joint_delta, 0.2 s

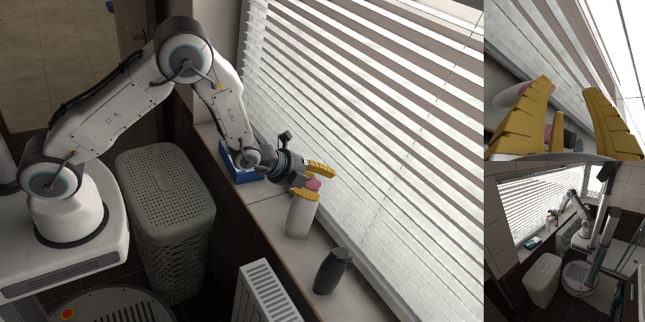R joints 13 42 116 -38 105, 636 -135 1004, 84 -20 -50, 41 -36 84, 59. Torso joints 536. Camera 124 -585 1599, 39 65 -65, 89 -45 9

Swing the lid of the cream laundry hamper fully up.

R509492504504500499
